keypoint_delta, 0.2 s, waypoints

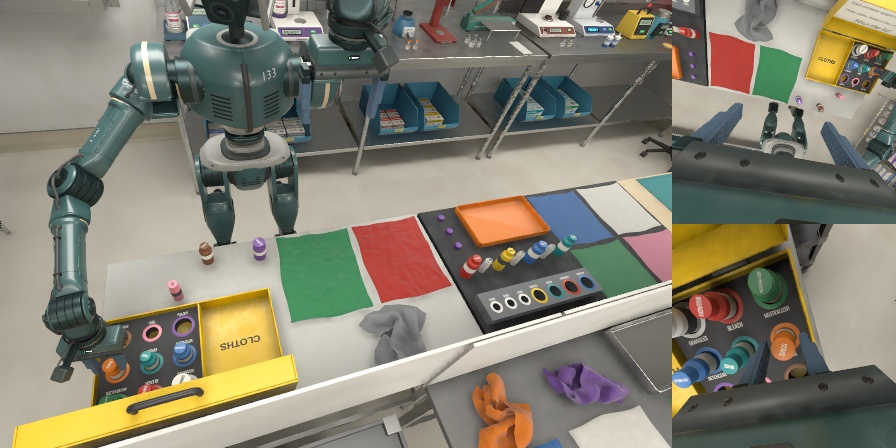R -408 877 243, 5 98 -19, -98 1 -20, 42. L 48 342 521, 0 100 0, -95 0 -30, 110. Base. Camera 961, 10 77 63, 99 -13 0

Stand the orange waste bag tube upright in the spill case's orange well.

R500500500504500501496500499 L500500500 B500500500
